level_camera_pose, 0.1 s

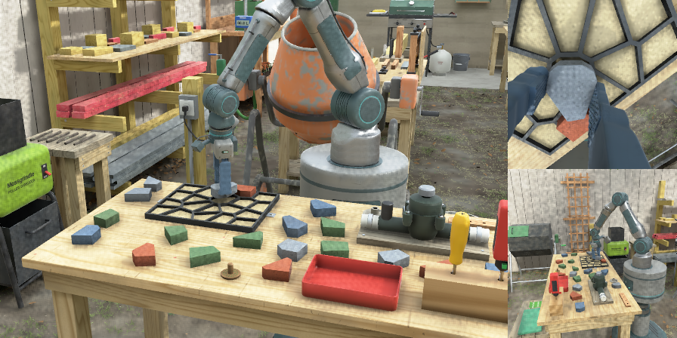R -98 567 1529, -3 99 15, -24 -16 96, 53. Base. Camera 625, 0 33 95, 100 1 0
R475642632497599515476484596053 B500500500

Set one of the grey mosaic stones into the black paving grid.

R475643632497599515476485596043
